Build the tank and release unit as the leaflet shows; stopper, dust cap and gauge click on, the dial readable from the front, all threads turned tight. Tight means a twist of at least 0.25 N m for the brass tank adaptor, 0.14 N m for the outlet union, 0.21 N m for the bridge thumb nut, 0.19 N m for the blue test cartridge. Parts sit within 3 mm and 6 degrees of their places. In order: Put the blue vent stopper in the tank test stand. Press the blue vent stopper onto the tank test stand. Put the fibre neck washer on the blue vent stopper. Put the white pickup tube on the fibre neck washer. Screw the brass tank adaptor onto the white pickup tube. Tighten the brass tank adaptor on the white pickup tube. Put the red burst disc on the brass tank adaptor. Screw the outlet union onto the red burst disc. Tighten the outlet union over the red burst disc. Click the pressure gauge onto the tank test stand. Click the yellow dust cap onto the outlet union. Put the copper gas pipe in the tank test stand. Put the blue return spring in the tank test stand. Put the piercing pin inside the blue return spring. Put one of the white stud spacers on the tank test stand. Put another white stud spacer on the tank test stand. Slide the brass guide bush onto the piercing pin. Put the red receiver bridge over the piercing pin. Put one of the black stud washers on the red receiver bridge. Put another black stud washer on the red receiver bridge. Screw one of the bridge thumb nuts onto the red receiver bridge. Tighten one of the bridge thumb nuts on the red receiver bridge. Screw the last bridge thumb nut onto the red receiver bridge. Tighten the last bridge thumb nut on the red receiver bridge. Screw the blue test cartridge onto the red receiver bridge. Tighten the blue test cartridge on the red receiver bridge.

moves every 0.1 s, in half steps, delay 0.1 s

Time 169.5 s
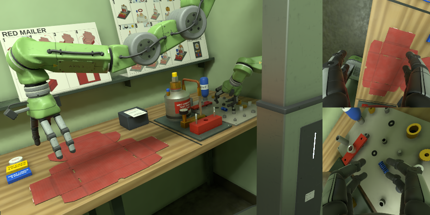C518 R574598553472570566593538499044t519470647i518530647m482530646r482470647e667537504 L417569407500600500426500568126t518574647i518426647m482426647r482574647e487512439

R509496498566462474500
R509496498558468471500
R509498498546476472500
R504508499531486478500
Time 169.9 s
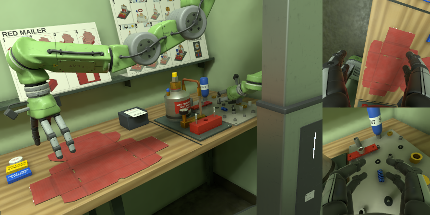C518 R576597553464544582593512534044t519470647i518530647m482530646r482470647e668538511 L417569407500600500426500568126t518574647i518426647m482426647r482574647e487512439

R504516501519492487500
R504512501
hold
R502502501500500500500
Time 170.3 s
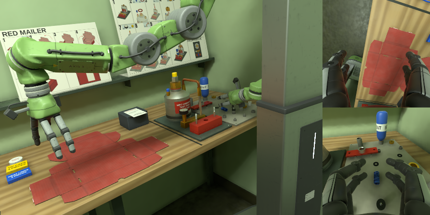C518 R576599553463537585592500540044t519470647i518530647m482530646r482470647e666539512 L417569407500600500426500568126t518574647i518426647m482426647r482574647e487512439

hold
R502500501
hold
hold
hold
